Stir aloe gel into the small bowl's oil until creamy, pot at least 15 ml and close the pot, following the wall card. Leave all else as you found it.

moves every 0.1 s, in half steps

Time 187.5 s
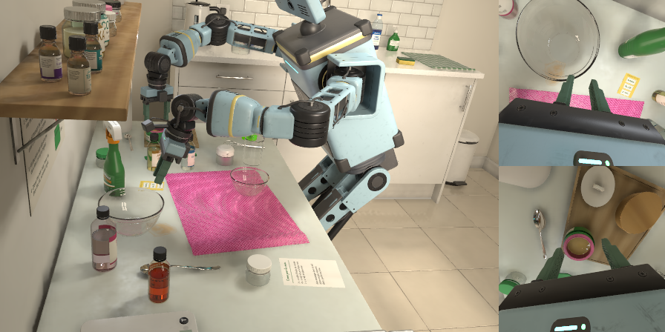C526 R424658665500600500579500561072e471579721 L447650532467594492477500597029e540594516

R497500528502570499500
R497496528500570500497e504486517
R495496529500570500500e503482512
R494498528500570500497
R494498528500570500500
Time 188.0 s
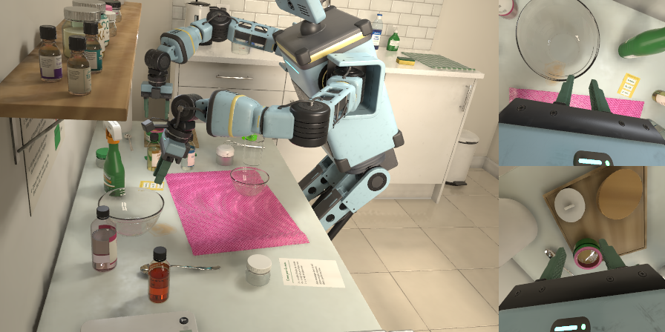C526 R423657672500600500600500499063e472576725 L447650532467594492477500597029e540594516

R497498528500570500497
R497498528501570502500
R496498527502570499497
R494498528500570500500
R494498528500570500497
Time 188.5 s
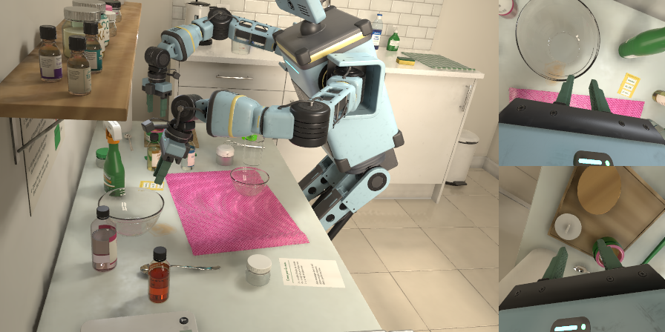C526 R421657680500600500578500437057e473575730 L447650532467594492477500597029e540594516

R497498528500570500500
R495498529500572500497e503508524
R496498527500570500500e503510524
R496498527502564499497
R497496514501540502500
